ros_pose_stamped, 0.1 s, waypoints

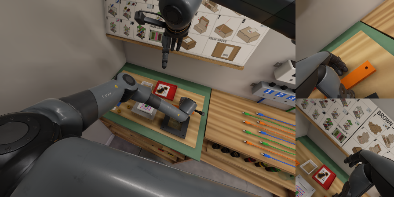R 503 49 453, 0 0 -100, 100 0 0, 96, tips 17 -13 122, 29 106 123, 6 107 125, -18 107 121. L 551 -127 28, 0 0 -100, -100 3 0, 48, tips 17 -14 124, 26 -79 125, 6 -79 125, -13 -40 67. Base. Head 16 56. Camera 119 19 709, 54 15 -83, 28 -96 0
right_pose: {position: {x: 0.5028, y: 0.0490, z: 0.4534}, orientation: {x: -0.707, y: -0.707, z: 0.000, w: 0.000}}
right_gripper: {position: 0.0960}
right_thumb: {thumb_x: 0.0168, thumb_y: -0.0127, thumb_z: 0.1219}
right_index: {index_x: 0.0291, index_y: 0.1060, index_z: 0.1235}
right_middle: {middle_x: 0.0056, middle_y: 0.1070, middle_z: 0.1246}
right_ring: {ring_x: -0.0180, ring_y: 0.1068, ring_z: 0.1211}
left_pose: {position: {x: 0.5508, y: -0.1266, z: 0.0284}, orientation: {x: 0.695, y: -0.719, z: -0.002, w: 0.000}}
left_gripper: {position: 0.0482}
left_thumb: {thumb_x: 0.0167, thumb_y: -0.0141, thumb_z: 0.1238}
left_index: {index_x: 0.0264, index_y: -0.0786, index_z: 0.1246}
left_middle: {middle_x: 0.0056, middle_y: -0.0789, middle_z: 0.1248}
left_ring: {ring_x: -0.0131, ring_y: -0.0404, ring_z: 0.0666}
base: {forward: 0.0000, left: 0.0000, turn_left: 0.000}
head: {pan: 0.279, tilt: 0.977}

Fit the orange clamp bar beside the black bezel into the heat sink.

right_pose: {position: {x: 0.5028, y: 0.0491, z: 0.4536}, orientation: {x: -0.707, y: -0.707, z: 0.000, w: 0.000}}
left_pose: {position: {x: 0.5509, y: -0.1260, z: 0.0244}, orientation: {x: 0.696, y: -0.718, z: 0.000, w: -0.004}}
left_gripper: {position: 0.0477}
left_thumb: {thumb_x: 0.0168, thumb_y: -0.0141, thumb_z: 0.1238}
left_index: {index_x: 0.0263, index_y: -0.0793, index_z: 0.1246}
left_middle: {middle_x: 0.0056, middle_y: -0.0786, middle_z: 0.1247}
left_ring: {ring_x: -0.0133, ring_y: -0.0406, ring_z: 0.0663}
base: {forward: 0.0000, left: 0.0000, turn_left: 0.001}
head: {pan: 0.292, tilt: 0.973}
